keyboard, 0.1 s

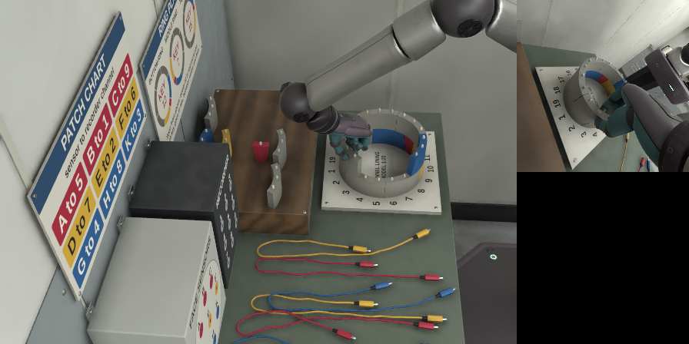R 129 1028 1061, 9 100 -5, 87 -5 48, 4, tips 15 33 124, 16 59 125, 7 45 63, -10 43 56, -22 42 51. Base. Camera 1064, -5 71 70, 100 7 0

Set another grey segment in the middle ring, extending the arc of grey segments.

> f2 x4
